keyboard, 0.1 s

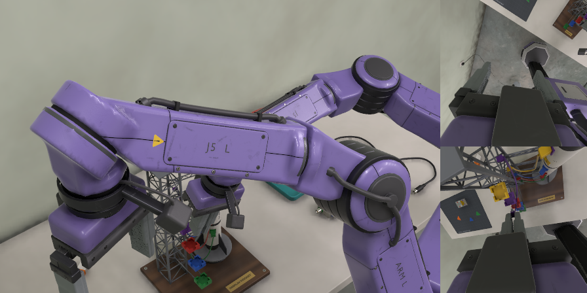R -48 890 807, -29 95 8, 83 21 51, 7. L -127 569 445, 0 100 0, 57 0 82, 94. Camera 1132, -1 65 76, 100 1 0

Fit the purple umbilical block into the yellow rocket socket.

R> d3 f1 w2 e2 j3 x7
